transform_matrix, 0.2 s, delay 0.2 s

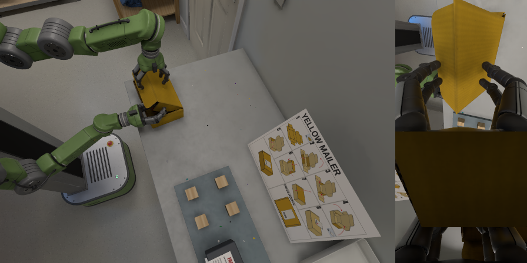R 573 -91 110, 100 -3 0, 3 100 9, 0, tips 18 -5 146, 18 7 145, -18 7 146, -18 -5 145. L 563 10 184, -16 -1 -99, 98 6 -16, 74, tips 19 45 147, 18 -45 147, -18 -45 147, -18 45 147. Base. Camera 554 -523 885, 15 34 -93, 94 -33 3
right matrix: 0.002 0.027 1.000 0.573 0.091 0.995 -0.027 -0.091 -0.996 0.091 0.000 0.110; gripper: 0.000; thumb: 0.018 -0.005 0.146; index: 0.018 0.007 0.145; middle: -0.018 0.007 0.146; ring: -0.018 -0.005 0.145
left matrix: -0.065 0.984 -0.164 0.563 0.998 0.064 -0.011 0.010 0.000 -0.164 -0.986 0.184; gripper: 0.074; thumb: 0.019 0.045 0.147; index: 0.018 -0.045 0.147; middle: -0.018 -0.045 0.147; ring: -0.018 0.045 0.147
base: 0.000 0.000 0.000

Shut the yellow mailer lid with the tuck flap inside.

right matrix: -0.001 0.027 1.000 0.574 0.094 0.995 -0.027 -0.091 -0.996 0.094 -0.003 0.108; thumb: 0.018 0.023 0.128; index: 0.018 -0.031 0.118; middle: -0.018 -0.030 0.119; ring: -0.018 0.029 0.122
left matrix: -0.070 0.985 -0.158 0.562 0.998 0.069 -0.012 0.010 -0.001 -0.158 -0.987 0.167; index: 0.018 -0.044 0.147
